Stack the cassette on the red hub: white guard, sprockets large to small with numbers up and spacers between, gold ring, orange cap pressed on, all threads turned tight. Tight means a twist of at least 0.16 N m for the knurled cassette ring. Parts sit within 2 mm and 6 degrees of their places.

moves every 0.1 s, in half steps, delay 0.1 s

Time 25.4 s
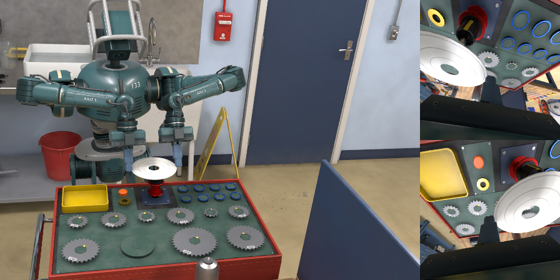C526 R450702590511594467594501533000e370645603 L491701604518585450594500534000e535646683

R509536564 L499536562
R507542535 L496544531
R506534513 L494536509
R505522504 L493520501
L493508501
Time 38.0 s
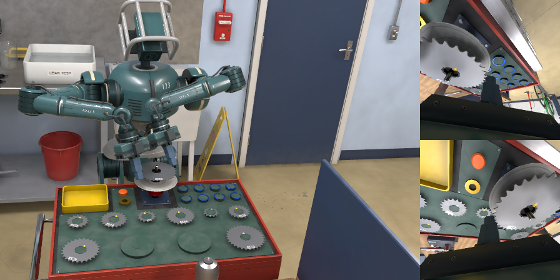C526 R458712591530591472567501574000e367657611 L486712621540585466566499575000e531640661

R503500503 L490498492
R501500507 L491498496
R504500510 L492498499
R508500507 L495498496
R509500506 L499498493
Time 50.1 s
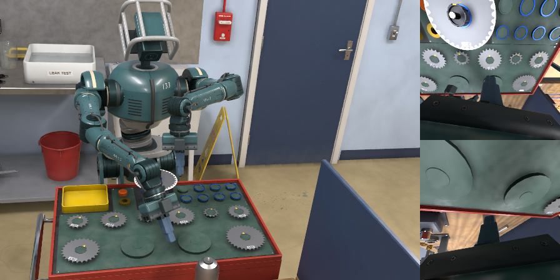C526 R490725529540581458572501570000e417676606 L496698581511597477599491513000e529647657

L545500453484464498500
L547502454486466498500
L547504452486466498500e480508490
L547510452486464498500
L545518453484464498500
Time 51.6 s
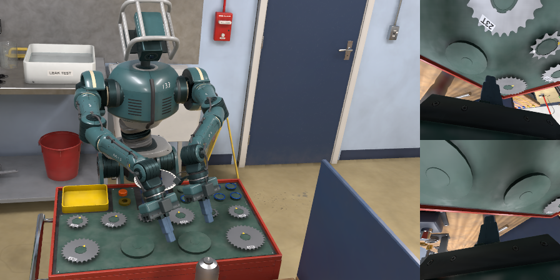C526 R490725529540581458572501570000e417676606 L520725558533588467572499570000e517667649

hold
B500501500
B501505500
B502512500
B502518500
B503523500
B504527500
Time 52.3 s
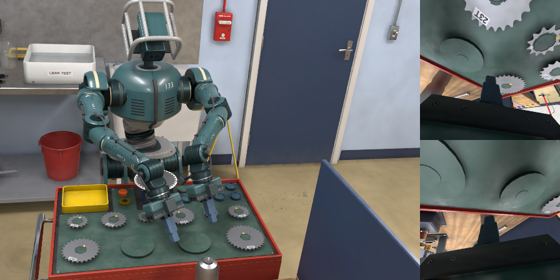C526 R496725530540581458572500570000e423676608 L525725559533588467572499570000e524667650

B505532500
B505535500
R502500501 B505536500
B504536500
B505536500
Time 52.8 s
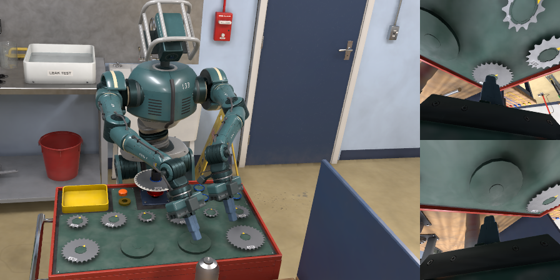C526 R513725534540581458572501570000e441676613 L542725563533588467572499570000e542667655

B505535500
B504531500
B504528500
B503524500
L500500500 B503519500
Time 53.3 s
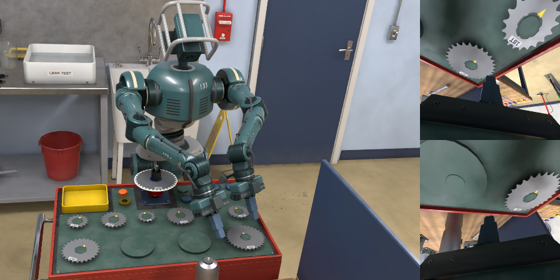C526 R529725539540581458572501570000e457676617 L559725568533588467572499569000e558667659

B502513500
B501507500
hold
hold
hold
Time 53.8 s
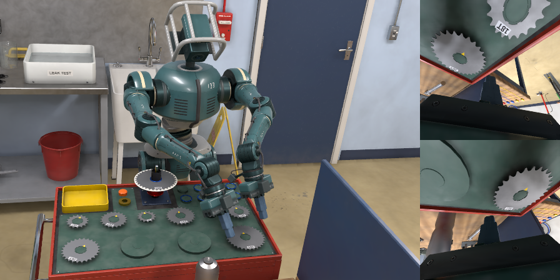C526 R534725540540581458572501570000e461676618 L564725569533588467572499569000e561667660

hold
hold
R500506500 L500506500
R500512500 L501512498
R502522501 L501522498
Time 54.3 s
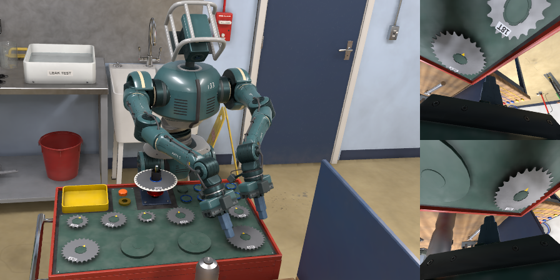C526 R534726540540581458572500570000e461676618 L564726569533588467572499570000e561668660

R504528501 L501528498
R503532503501500498500 L499532497499500502500
R501530503 L499530497
R502524501 L501524498
R502518501 L501518498
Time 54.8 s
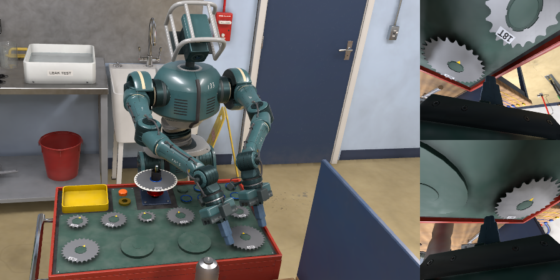C526 R535734540541581458572500570000e461681618 L564733568532588466572500570000e560672659

R502514501 L501514498
R500510500 L500510500
hold
L500502500
hold
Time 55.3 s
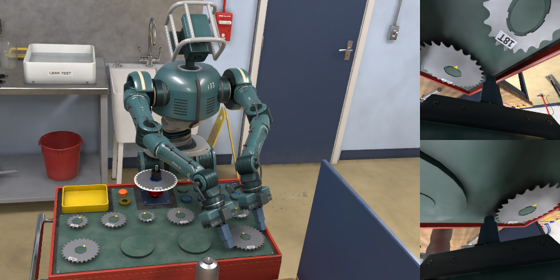C526 R535736540541581458572500570000e462682618 L564736568533588466572500570000e560674659

hold
R501500503 L498500499500498500500
R503500503 L494500498
R505500504498500499500 L493500495
R505500504 L493500495
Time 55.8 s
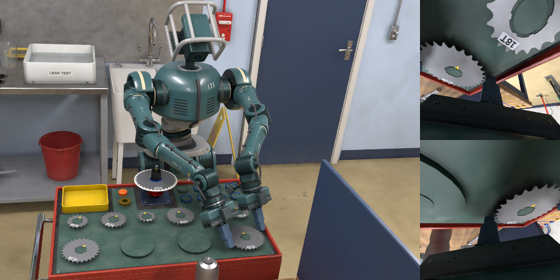C526 R535736541541581458572500570000e461682618 L563736568533588467571500570000e557675659

R504500506 L493500495
R506500507 L493500495
R508500507 L491500494
R508498507 L491498496
R506486511 L489486500
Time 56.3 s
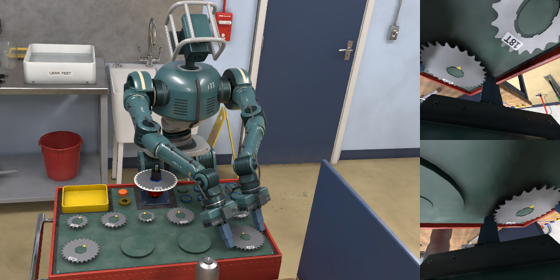C526 R535736541540581457572501569000e461681618 L563736567534588467571499571000e555676658

R503466519 L487468506
R497442533 L481442520
R489424548e439444486 L472424536e553420517
R482410560e430434491 L466410547e549410522
R479406567503498499500e432436496 L461406553499502502500e540414529
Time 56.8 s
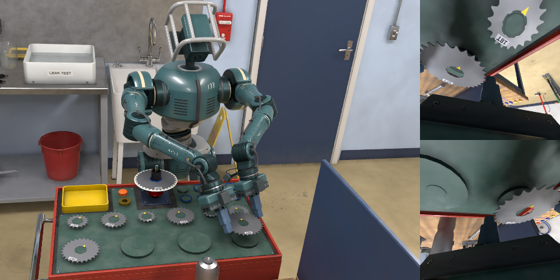C526 R531721548540581456573501569000e448670615 L559721574534588467571499571000e565661662

R476414576e430444502 L456412560499504502500e537424532
R471424583e429450506 L453422569e533428535
R466440594503498499500e426458511 L447438578e528436537
R462454601e427466516 L443452587e524442536
R459472606e427476516 L441470593499502504500e521452534
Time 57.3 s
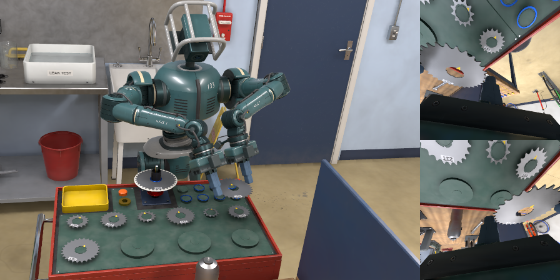C526 R521703568539581456573502568000e428658617 L548703594534588467572498570000e574643671

R458482610501498496500e430482519 L440480595499504504500e516456530
R455492611e433488521 L438490596e509464525
R456496609503498499500e440492521 L438494596e502468522
R461498603e451494521 L443498587e498474516
R464500594e458496520 L452498578e495478513
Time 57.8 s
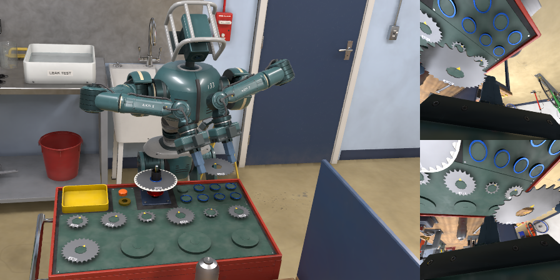C526 R507701594539581455574502567000e411655622 L534701619533588467573498569000e576633678

R475500572503498497500 L462498556e494482509
R486500550 L471498536
R498498527 L481498514
R505500515
L493498495
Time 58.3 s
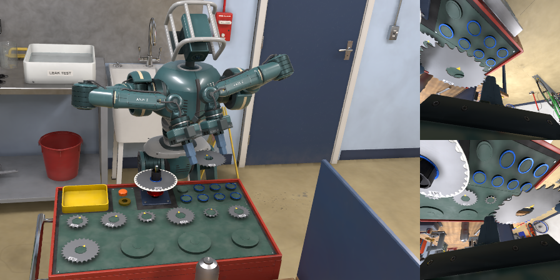C526 R502701604538581455575501566000e406654625 L529701629533588467572498569000e575630679

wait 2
B499497500
B499491500
B498485500
B497479500
B496474500
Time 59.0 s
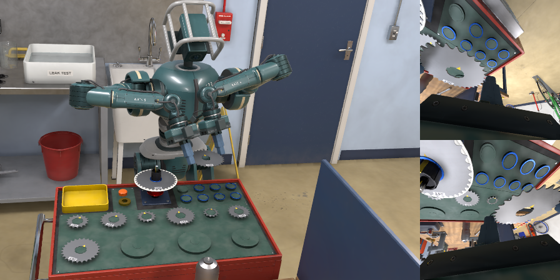C526 R498701603538581455575501566000e401654623 L525701628533588467572498569000e570630678

B496471500
B496467501
B495465501
B495464500
B495464500
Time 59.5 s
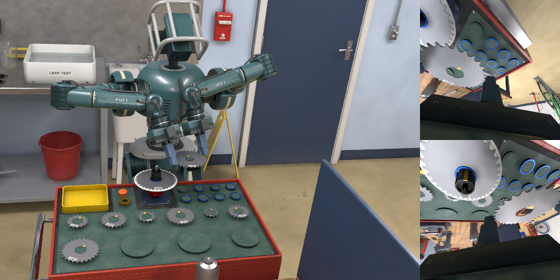C526 R482701599538581455575501567000e384654619 L509701624533588467572498569000e553631673

B495465500
B495467500
B495470500
B496474501
B497478501
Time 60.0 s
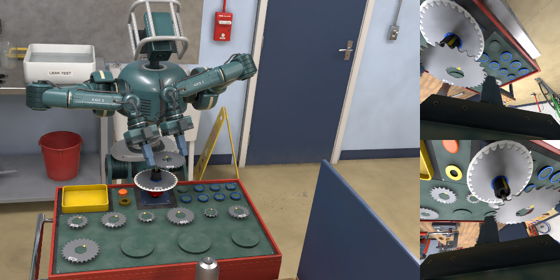C526 R465701594539581455575501567000e367654615 L492701619533588467572498569000e536630669

B498483500
B499490500
hold
hold
hold
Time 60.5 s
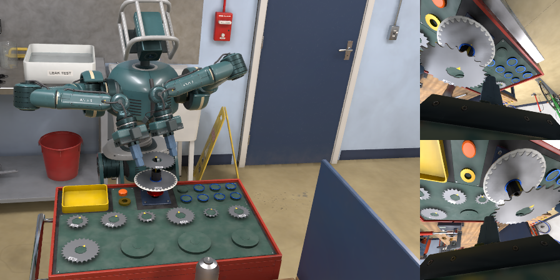C526 R459701593539581455574501567000e363654613 L486701618534588467572498569000e532630668

hold
hold
hold
hold
R505508509 L491506494497504503500
R505518509 L490518494
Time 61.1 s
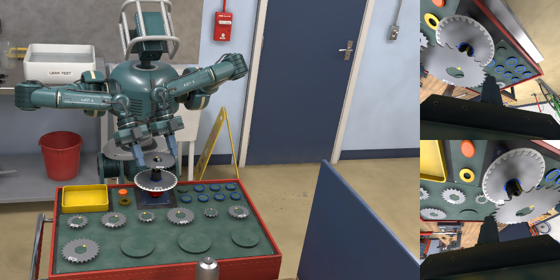C526 R459701593539581455574501567000e363655613 L486701618533588467572498569000e532631668

R506530507 L490528494
R506534507 L492534493
R505532509 L492530493
R505524509 L493522495
R507512509 L493510495
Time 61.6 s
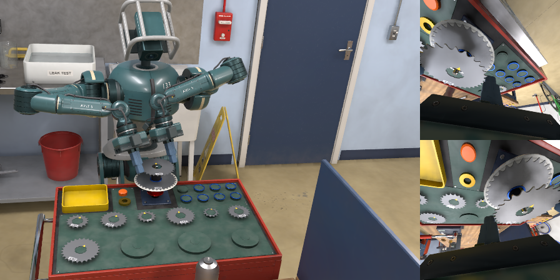C526 R458708593539581455574501567000e362658612 L486708618533588467573498568000e531634665

hold
R508500507 L493498495
hold
hold
R505504509 L491502494
R504508510 L491508496
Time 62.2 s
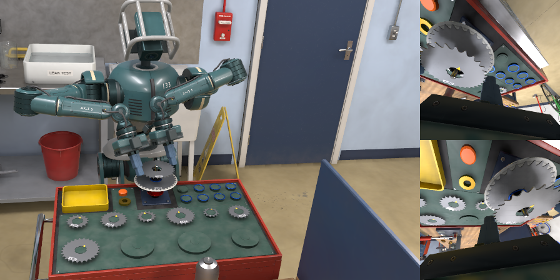C526 R459710593539581455574501567000e362659612 L486710618533588467573499568000e531635665

R505510509 L491508496
R507506509 L493504495
R509504510 L497500497
R511502511
R510502508 L498502495
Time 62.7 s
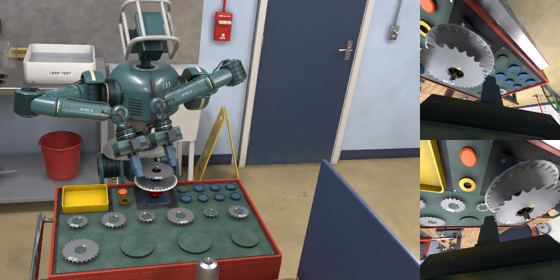C526 R458711593539581455574501567000e363659612 L485711618533588466573499568000e531635665

R509502506 L494502493
R505502504 L490500492
R502500505 L488498493
R503500510 L491498496
R504500510
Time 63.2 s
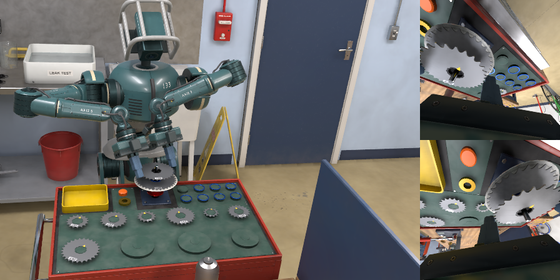C526 R458711593539581456574501567000e362660612 L485711618533588467573498569000e531635664

R508500507 L493498495
R510500506 L497498492
L496500494
R507502509 L493502495
hold
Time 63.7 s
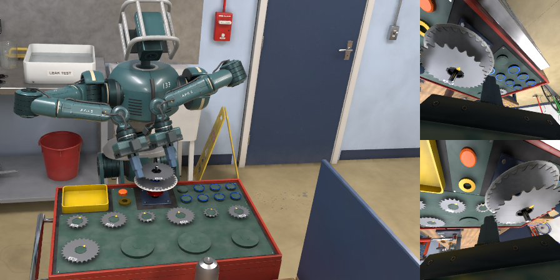C526 R458712593539581456574501567000e363660612 L486712618533588467573499568000e531636664

hold
hold
R508512507 L493510495
R508524507 L493520495
R505528509 L493526495
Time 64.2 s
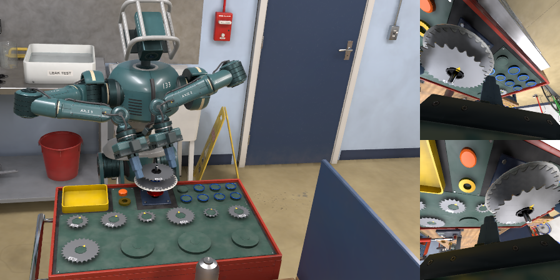C526 R458714593539581455574501567000e363661612 L485714618533588467573499568000e531637663

R505524509e503504497 L493522495e494506493
R502514505 L496514498e496500498
R500504500 L501504503
R494500498 L506498507
R492498493502500501540 L508498507499502502540
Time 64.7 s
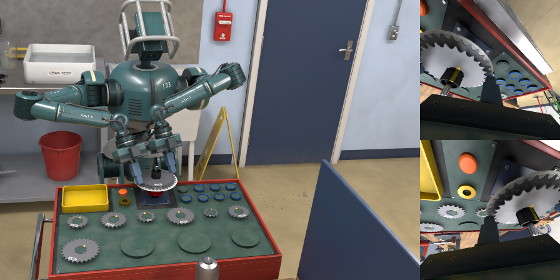C526 R458718593540581456574500568000e362662612 L486718618532588466573500568000e531637663

R488490487504500502540 L507498503502506501540
R486480477505500504540 L505498498504512500540
R475478455506502507540 L502496494505518498540
R463480431510502508540 L500494489507526499537
R451488413511502509540 L497490481507532499500
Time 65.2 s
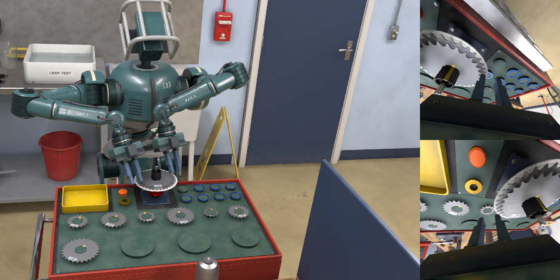C526 R454714586536584459574501567032e358661614 L489717620530589466580496560029e535638665

R448494405511502509540 L492490477506536500500
R445498402511504511540 L488488471506536502500
R442502399511504511540e510494496 L485486468505538504500
R444504404511502509540 L500496483509536499500
R450498406511502511538 L510494491509536499500e521504511
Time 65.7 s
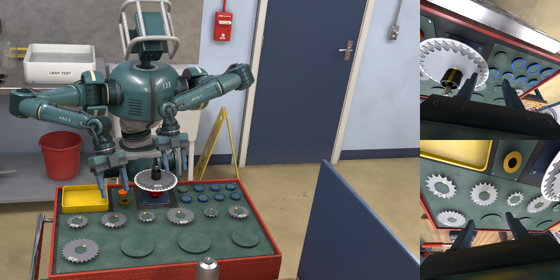C526 R439713560528591468576500565077e359661614 L488715615520592467595490531054e540640667

R451502407511502511500 L510494491509536499500e520504510
R447510403509502510500 L506496490512536498500e519510508
R447524407509504510500 L506498490512536498500e515512506
R453538414509504510500 L508496490510536497500
R464556434508502507500 L508496490510536497500
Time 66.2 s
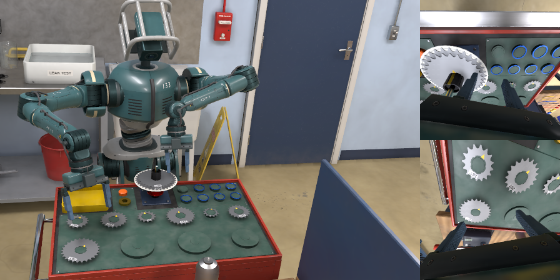C526 R426716536519596477577500564110e372664608 L491714613511595471599488497054e545642669

R475566455 L508498490512536498500
R485560474501502503500 L508498490512536498500
R494542489 L508498490510536496500
R501520498 L508500490510536496500
L508500490510536497500
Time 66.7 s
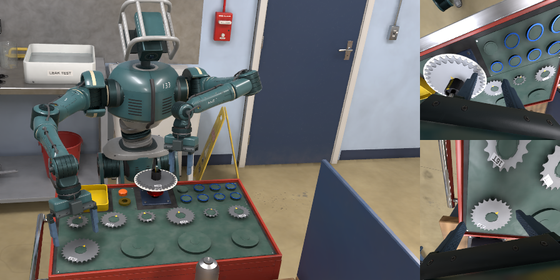C526 R421729528516597480578500563110e378671605 L493713610504597478592488464054e547646669

L511500489512536498500
L511502489512536498500e499510493
L508504490510536497500e497508492
L510506491510536497500e496514490
L511510489510536497500e494516489
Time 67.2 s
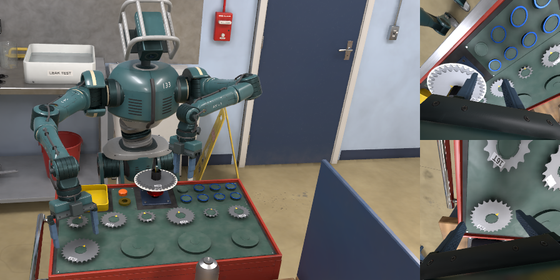C526 R421730528516597480578500563110e378670605 L495714608500599487575492434054e547650667

L511514489510536496500
L510522491510536496500
L510530491510536497500
L510544491510530497500
L509554493507526499500
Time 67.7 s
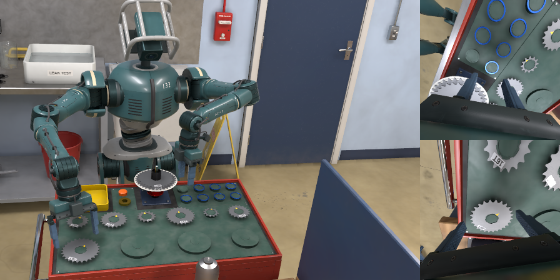C526 R421730528516597480578500563110e378670605 L498720605500600497550498413054e545656664

L506552496505516498500
L503538497503508499500
L501518498500502500500
L500506500
hold
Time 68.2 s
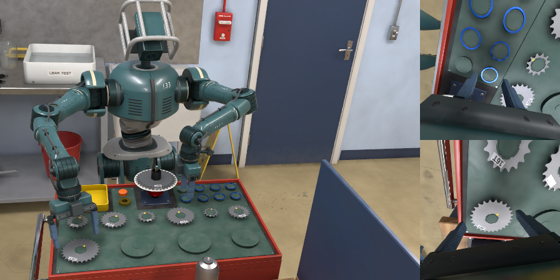C526 R421730528516597480578500563110e378670605 L499729604500600501540500409054e545661662

hold
L499514502e500500500
L499526502499498502500e502504501
L499530502
L502524501
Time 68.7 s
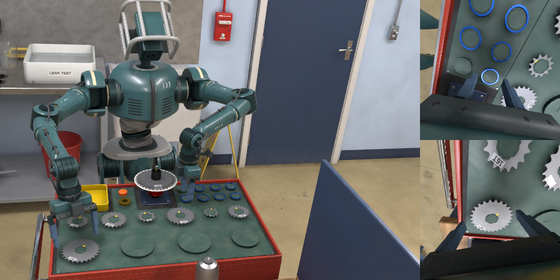C526 R421730528516597480578500563110e378670605 L499733605500600500541500409054e545662662

hold
L500504500
hold
L500500500
L500500500500500500478
hold
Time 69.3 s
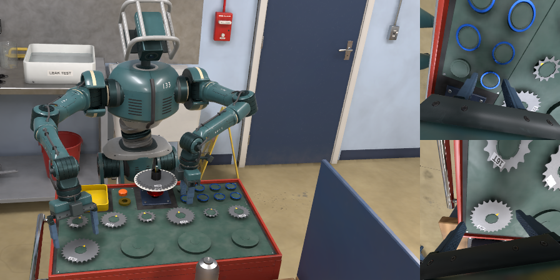C526 R421730528516597480578500563110e378670605 L499735605500600500541500409054e545663662

hold
hold
L500498500
L500486500
L500470500
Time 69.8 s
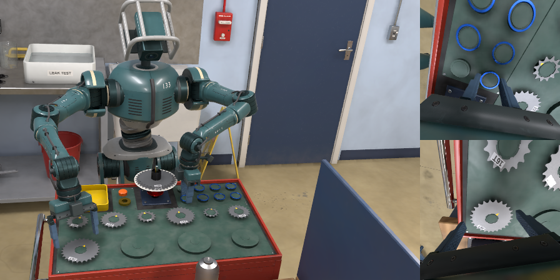C526 R421730528516597480578500563110e378670605 L499735605500600500541500409040e545662662

L501446498
L500428500
L500412500e496456509
L496404500e490450509
L482402501501500498500
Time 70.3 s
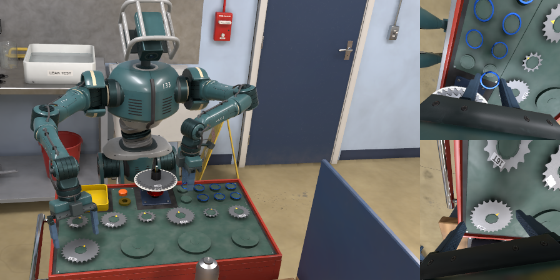C526 R421730528516597480578500563110e378671605 L499717605500600500541500409040e545653664

L466410504
L442432504
L420458506
L409486506e443484475
L408510508500502500500e443492475
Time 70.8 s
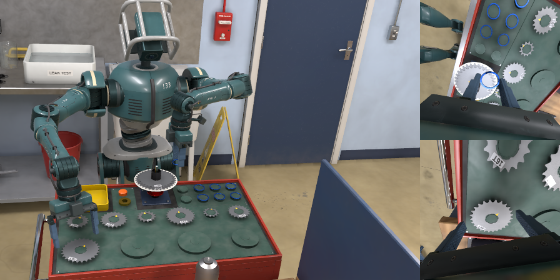C526 R421730528516597480578500563110e378670605 L485699606501600500541500409040e533645660

L429532506e457506478
L455546503e474518483
L478546502
L493534501
L497518501
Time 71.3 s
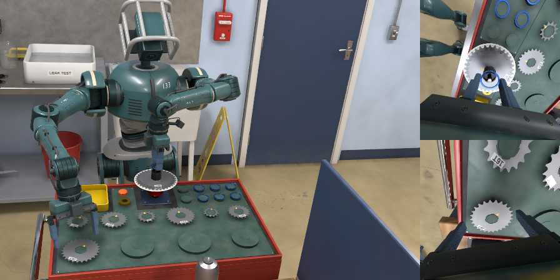C526 R421730528516597480578500563110e378671605 L471708607501600500541500409040e527648656

hold
hold
hold
R500512500 L502504501
R499526502 L503506499
R502534501 L503508499
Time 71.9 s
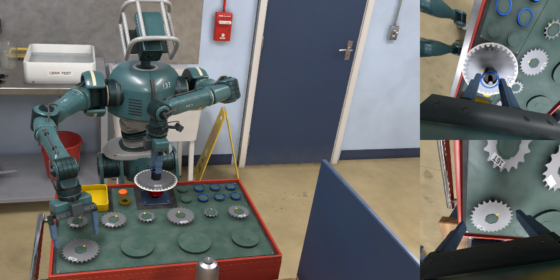C526 R421731528516597480578500563110e378672605 L471710607501600500541500409040e527649656

R503532497 L501506498
R509518489 L500504500
R513508484 L500504500
R516502483
R513500484 L500504500
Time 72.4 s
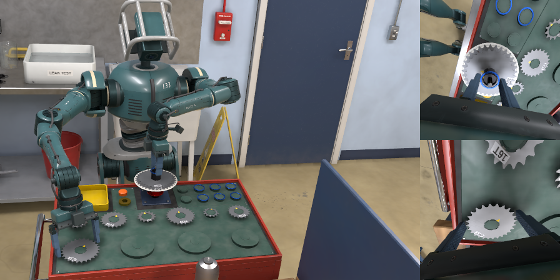C526 R423736526516597480578500563110e384675604 L472712607501600500541500409040e527650656

R508500490
hold
hold
hold
L500512500
R500498500500500500488 L500526500
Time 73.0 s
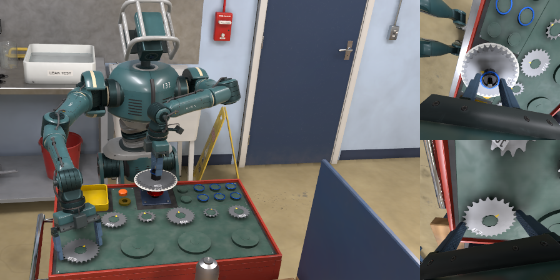C526 R425736524516597480578500563110e387675604 L472712607501600500541500409040e527650656

L500532500
L500528500500500500511
L500516500
hold
hold
